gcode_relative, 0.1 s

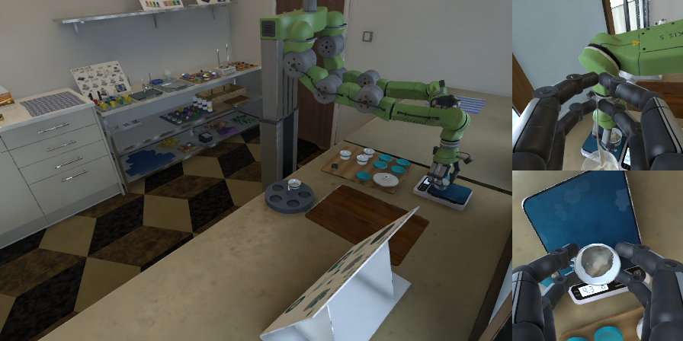R 723 -232 57, 10 -6 -99, -51 -86 0, 39, tips 19 -27 146, 18 28 146, -18 28 146, -18 -28 147. L 679 -109 294, 29 -96 0, -92 -28 -26, 0, tips 18 7 146, 18 -6 146, -18 -7 146, -18 8 147. Base. Camera 630 -1421 759, -46 71 -54, 85 52 -5

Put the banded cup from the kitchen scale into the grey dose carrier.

T1 G91 G1 X0.0 Y0.0 Z0.0 A0.0 B0.0 C0.0 S35.1
T1 M100 (index) 0.0 -1.8 -0.9
T1 M100 (middle) 0.0 -1.3 -1.0
T1 M100 (ring) 0.0 1.7 -0.9
